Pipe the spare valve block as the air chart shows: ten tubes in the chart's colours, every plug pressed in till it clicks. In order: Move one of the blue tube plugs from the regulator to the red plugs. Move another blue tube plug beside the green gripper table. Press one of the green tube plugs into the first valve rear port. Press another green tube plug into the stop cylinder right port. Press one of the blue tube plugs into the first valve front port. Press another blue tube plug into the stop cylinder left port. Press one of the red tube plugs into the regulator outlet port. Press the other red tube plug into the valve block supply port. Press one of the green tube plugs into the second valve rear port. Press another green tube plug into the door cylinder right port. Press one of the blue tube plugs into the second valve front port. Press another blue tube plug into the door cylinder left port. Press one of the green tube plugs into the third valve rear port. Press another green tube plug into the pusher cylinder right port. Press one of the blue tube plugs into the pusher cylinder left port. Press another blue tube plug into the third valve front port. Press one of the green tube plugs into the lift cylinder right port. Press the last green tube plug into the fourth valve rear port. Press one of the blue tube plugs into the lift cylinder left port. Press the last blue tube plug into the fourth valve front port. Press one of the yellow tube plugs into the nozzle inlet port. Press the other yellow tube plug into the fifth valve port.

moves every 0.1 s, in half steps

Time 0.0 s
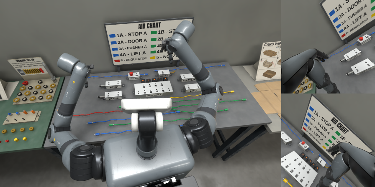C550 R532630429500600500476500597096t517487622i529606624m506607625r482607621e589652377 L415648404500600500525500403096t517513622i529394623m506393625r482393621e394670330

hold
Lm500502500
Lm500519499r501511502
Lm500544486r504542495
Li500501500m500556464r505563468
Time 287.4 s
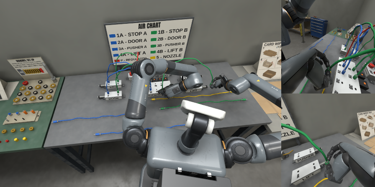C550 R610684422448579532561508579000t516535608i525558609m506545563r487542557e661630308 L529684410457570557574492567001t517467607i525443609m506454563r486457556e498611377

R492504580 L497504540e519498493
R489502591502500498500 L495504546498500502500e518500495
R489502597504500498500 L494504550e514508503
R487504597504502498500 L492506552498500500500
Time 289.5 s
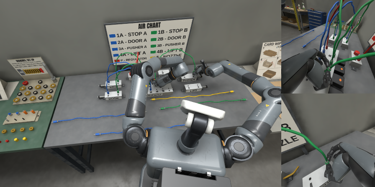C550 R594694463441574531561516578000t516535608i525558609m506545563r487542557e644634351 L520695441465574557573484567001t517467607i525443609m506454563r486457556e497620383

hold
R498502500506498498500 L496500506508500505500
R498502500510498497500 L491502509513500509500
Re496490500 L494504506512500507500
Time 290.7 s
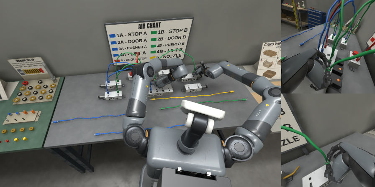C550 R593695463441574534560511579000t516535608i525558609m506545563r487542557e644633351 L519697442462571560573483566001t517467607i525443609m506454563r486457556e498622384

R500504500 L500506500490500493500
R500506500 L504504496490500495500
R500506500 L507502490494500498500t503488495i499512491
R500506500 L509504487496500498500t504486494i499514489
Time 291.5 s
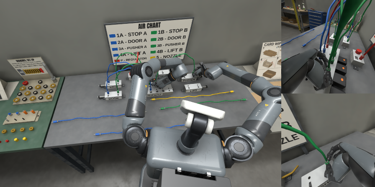C550 R593697463441573534560511579000t516535608i525558609m506545563r487542557e644633351 L520698440465575556572484567002t518467608i525443609m506454563r486457556e497622384

hold
hold
hold
hold
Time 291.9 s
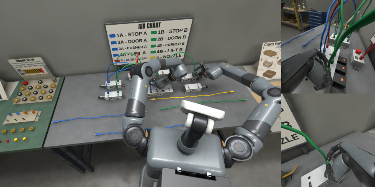C550 R593697463441573534560511579000t516535608i525558609m506545563r487542557e644633351 L520698440465575556572484567002t518467608i525443609m506454563r486457556e497622384

hold
hold
hold
R502504500
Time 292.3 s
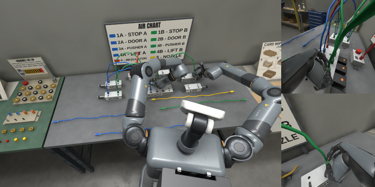C550 R593697463441573534560511579000t516535608i525558609m506545563r487542557e644633351 L520698440465575556572484567002t518467608i525443609m506454563r486457556e497622384

hold
hold
L502506500486500501500
L502508502476500500500
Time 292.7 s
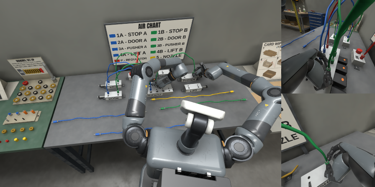C550 R593697463441573534560511579000t516535608i525558609m506545563r487542557e644634351 L520699440464578551572489568002t518467608i525443608m506454563r486457556e497623384

R502508500 L500512504476500496500
R502512500498500496500 L500516502482500493500
R502516500 L500518502490500495500
R502520502496500496500 L500522502
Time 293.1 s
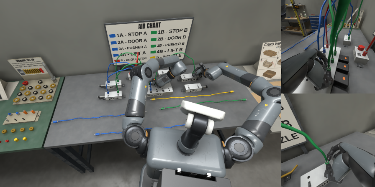C550 R593698463442574534560510579000t516535608i525558609m506545563r487542557e643633352 L520700440467584543572493569002t519467608i525443608m506454563r486457556e497626386

R502526502
R502528502 L500514502t502477488i498520485
hold
R500520502
hold
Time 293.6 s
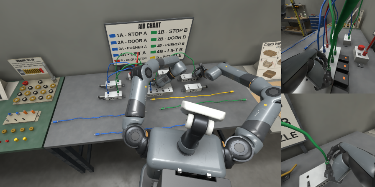C550 R593699463443575534560510579000t516535608i525558609m506545563r487542557e643634353 L520700440467584543572493569002t518468608i525443608m506454563r486457556e497626386

hold
R500510500498500500500t502513493i499488493 L500508502t501488495i499511494
R500502500500500500500t500500499i500499500 L502502500500500500500t501500500i500501500
R500500500t500499500i500501500 L502500500t500501500i500499500
Rt500498500i500502500 Lt500502500i500498500
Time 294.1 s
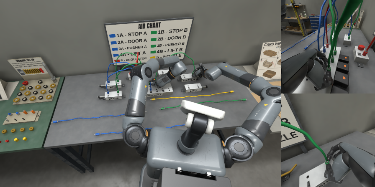C550 R593699463443575534560510579001t516534607i525558609m506545563r487542557e643634352 L520700440467584543572493569003t518468608i525443608m506454563r486457556e496626386

Rt500497500i500503500 Lt500503500i500498500
Rt500496500i500503500 Lt500503500i500497500
R502498500498500498500t500495500i500505500m500499504r500499504 L500498498500500498500t500504500i501494500m500501504r500501504
R506494496496500496500t501496500m500498507r500498506 L503494492t499502500m500500506r500501505
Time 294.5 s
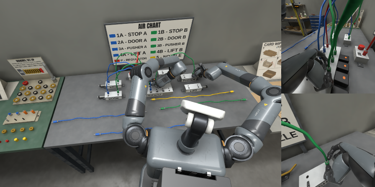C550 R593699463443575533560510579007t516530607i525562609m506545564r487542557e643633352 L520700440467584543572492569008t518472608i525439608m506455564r486458557e496625386

R513486493494500494500m500499508r500498506 L507486486502500498500m500500506r500501505
R521480489493500491500m500500506r500499506 L511478481504500496500i500499501m500500506r500501505
R529472486492500493500m500501505 L516470471506500496500m500501505r500501505
R534464480492500497500r500500503 L519464463510500501500m500501504r500501504
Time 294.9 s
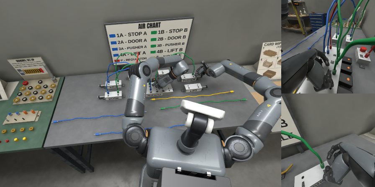C550 R599694461447580529561511578010t517528607i526565609m506544573r487540565e644632350 L523695435469583547572488569011t518473608i526435609m506456572r487459565e495621384

R536458469498500506500m500500502 L519458457514500503500m500501503
R538458453501500512500 L520456451518500505500r500500501
R535464430503500512500 L518464443516500507500r500500501
R527472410503500510500e545490407 L514474439510500507500t500499500
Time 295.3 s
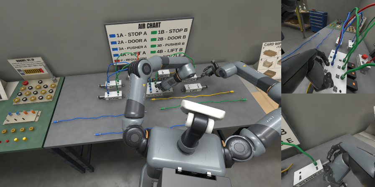C550 R606686449442576530560515578010t517528607i526565609m506544575r487540566e653631337 L527686424466576556573483567010t517473608i526435609m506456574r487460566e495613379

R520484393e542492397 L510484439506500504500
R512492385e536502392 L504490440502500502500
R510496388498498498500e528510396 L500496442496502504500
R505498400496498494500e519514409 L494498447492508505500
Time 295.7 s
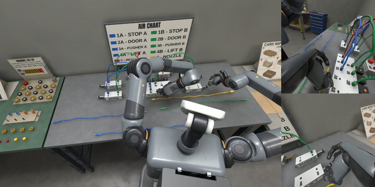C550 R609684425442575531560515578010t517528607i526565609m506544575r487540566e661630314 L528684412466575557574485565009t518472608i526435609m506456574r487460567e494609376

R502500424493498489500 L483500461487516511500
R496504450487500483500 L472504472481522517500
R490508473484500477500 L463508485474530522500
R487508491484498473500 L454508493472536526500e495486488
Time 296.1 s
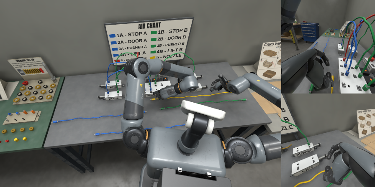C550 R609685415452585524562513577010t517528607i526565609m506544575r487540566e662631307 L522685406466578552587505550009t518472608i526435609m506456574r487460567e492607374

R486508499484500471500 L450508494470538528500e499476480
R488508499484500471500 L450508492470538530500e495482484
R488506499484500471500 L450508494470538530500e487490491
R488506499482500469500 L450508496470540530500e482492493
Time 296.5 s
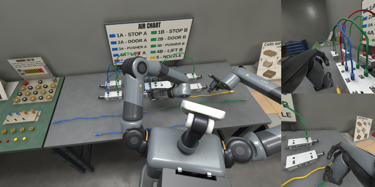C550 R607687414472595513564508576010t517528607i526565609m506544575r487540566e658626317 L511687404463582544593532519009t518472608i526435609m506456574r487460567e490603371

R484506501484500469500 L450508496470540530500e481490491
R486508499484502469500 L450508494470538528500e479490488
R486508499484502471500 L450508494470538528500
R486508499484500471500 L452508495470538530500
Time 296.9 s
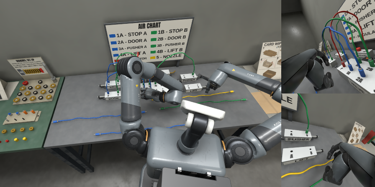C550 R605689414494600502566502575010t517528607i526565609m506544575r487540566e652621329 L500689403457582537584552482009t518472608i526435609m506456574r487460567e485601369

R486508499484500471500 L452508495470538528500
R488508499484500471500 L454506497470536526500
R488508501486500475500 L460506497474532524500
R490506501489500481500e463484535 L468506496480526521500
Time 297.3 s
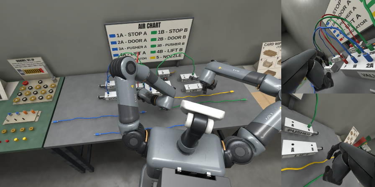C550 R603691413514599491566497575010t517528607i526565609m506544575r487540566e644617340 L490691402451581533564559451009t518472608i526435609m506456574r487460567e479598365

R494504500493500487500 L478502498487518513500
R498502498497500492500 L488500499491512507500
R498502498498500496500
R500500500
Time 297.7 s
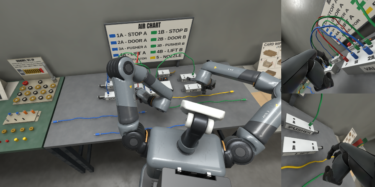C550 R603691413520597488566496575010t517528607i526565609m506544575r487540566e640616343 L488691402449580532557559443009t518472608i526435609m506456574r487460567e477597363

L500500500
hold
B499500501
B492500502
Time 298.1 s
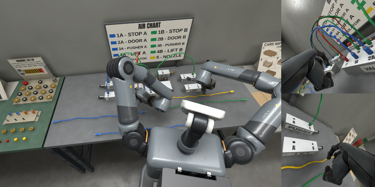C550 R603691413520597488566496575010t517528607i526565609m506544575r487540566e640616343 L488691402449580532557559444009t518472608i526435609m506456574r487460567e477597363

B479500504
B465500504
B453500501
B445501502
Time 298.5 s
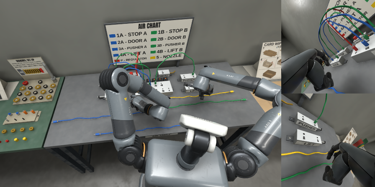C550 R596691399520597489563496578010t517528607i526565609m506544575r487540566e636616333 L481691384448580530560559446009t518472608i526435609m506456574r487460567e472597347

B441501504
B441501507
B446501509
B456501507
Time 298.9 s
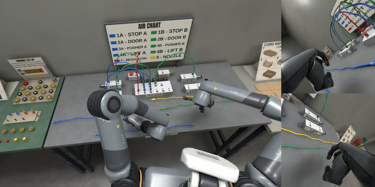C550 R590691376520597490561495579010t517528607i526565609m506544575r487540566e632616311 L476691357447580529561559447009t518472608i526435609m506456574r487460567e468597321

B468501505
B482501502
B494502503
B500502513
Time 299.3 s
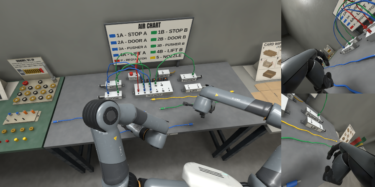C550 R589691370520597490560496580010t517528607i526565609m506544575r487540566e631616302 L475691351447580529561559448009t518472608i526435609m506456574r487460567e467597311

B501502529
R494500500 L496500498 B501502544
L494500496500500500500 B500502556
R496498500 B500502564
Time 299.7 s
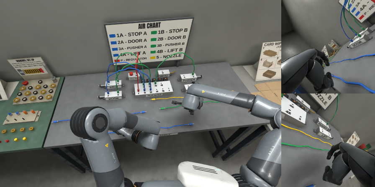C550 R571691377521597493549496587010t517528607i526565609m506544575r487540566e623616314 L461691342443580521567559456009t518472608i526435609m506456574r487460567e459597304

L498500500 B500502570
R500500500 B500501574
R498500500 B500501576
B500501576
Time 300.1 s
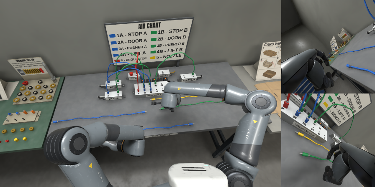C550 R540691382523597498529496596010t517528607i526565609m506544575r487540566e605616332 L440691324440580508575559472009t518472608i526435609m506456574r487460567e448597287

B500501572
B500501566
B500501558
B500501547
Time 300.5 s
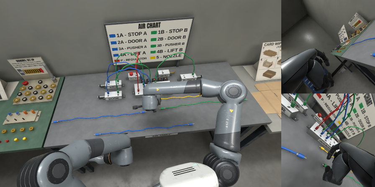C550 R516691382523597501512496599010t517528607i526565609m506544575r487540566e586616345 L427691308440580498579559485009t518472608i526435609m506456574r487460567e440597270

L502500500 B499501535
R504500500 B499502521
L504498502
R506498500
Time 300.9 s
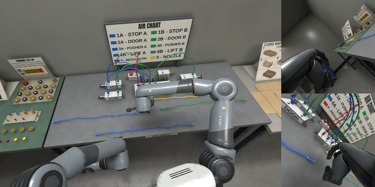C550 R506691380523597503505496600010t517528607i526565609m506544575r487540566e578616349 L423691300440580493580559491009t518472608i526435609m506456574r487460567e439597263

hold
R500500500
hold
hold
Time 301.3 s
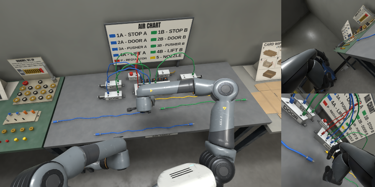C550 R507691380522597503505496600010t517528607i526565609m506544575r487540566e579616348 L424691300440580493580559491009t518472608i526435609m506456574r487460567e439597263

hold
L500500502 B500500500
R500500500500500498500 L493500508498502500500
R496502500500500496500 L483502515494506500500
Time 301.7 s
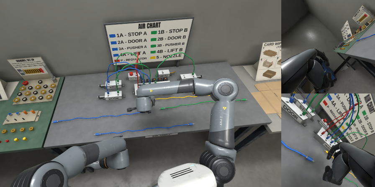C550 R507691380523597503505496600010t517528607i526565609m506544575r487540566e579616348 L423691302440580493580559489009t518472608i526435609m506456574r487460567e439597263

R494504502503500492500 L466504530490510501500
R492506503503500486500 L450504547484514503500
R488508503503500482500 L437506564478520502500e476514496
R488508503503500480500 L426510575476526500500e447532486
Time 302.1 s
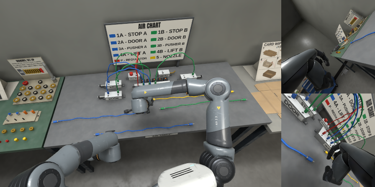C550 R505692381533594505505493600010t517528607i526565609m506544575r487540566e572615349 L411692313438578490577558472009t518472608i526435609m506456574r487460567e436599263

R486508503504500478500 L418512578474528500500e427550481
R484508503504500478500 L416510580474528502500e423560478
R486510503504500478500 L414510582474528504500e429566479
R488510505504500478500 L414508582474528504500e447558486
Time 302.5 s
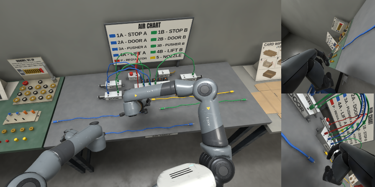C550 R503694382547588507504490599010t517528607i526565609m506544575r487540566e561616350 L395694328435575487569551449009t518472608i526435609m506456574r487460567e421611259

R488510505506500478500 L414508582472528502500e472540502
R488508505506500478500 L416508582474528502500
R486508505504500476500 L418508584474530502500e485534519
R486510505504500478500 L418510582474530502500e482542523
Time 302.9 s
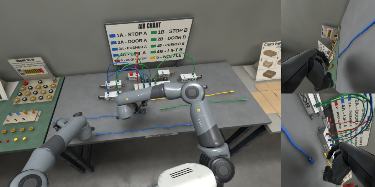C550 R500695384562577510502486599010t517528607i526565609m506544575r487540566e550618349 L375696348430570484554537425009t518472608i526435609m506456574r487460567e417618262

R486512503504500478500 L416510580474528502500
R488510503504500478500 L420510578476528502500
R490506503503500482500 L433506569480524503500
R492506501503500486500 L446504556484520501500
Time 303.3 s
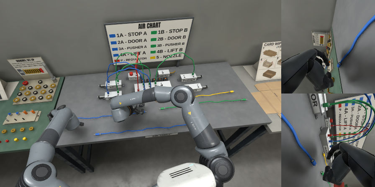C550 R498697385573567512500483599010t517528607i526565609m506544575r487540566e540622347 L358698363426566484539523411009t518472608i526435609m506456574r487460567e416627271

R496504500503500490500 L465502538490514499500
R498502500 L480502521494508500500
R500500500500500498500 L489500509498506500500
R500500502 L496498506500504500500
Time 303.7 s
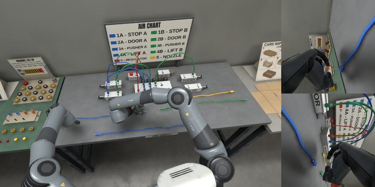C550 R498697385576564512499482598010t517528607i526565609m506544575r487540566e537623347 L354698367426565486534518408009t518472608i526435609m506456574r487460567e417631274

hold
hold
hold
L500500500
hold
hold
L502500500
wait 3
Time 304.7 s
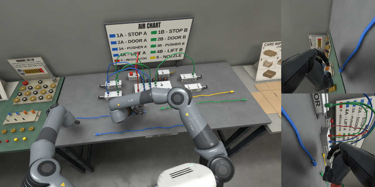C550 R498697385576564512499482598010t517528607i526565609m506544575r487540566e537623347 L354698367426565486534519408009t518472608i526435609m506456574r487460567e417631274

R502512498 L500510502
R502526498502498498500 L500524502
R502540500 L500538500
R500546500 L498544500498502502500
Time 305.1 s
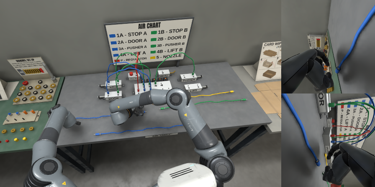C550 R498702385576564514498481598010t517528607i526565609m506544575r487540566e535626347 L354703368426565486534519408009t518472608i526435609m506456574r487460567e417634276

R502544500 L498542500
R502534500 L500534500
R500522500 L500520500
R500510500 L500510498
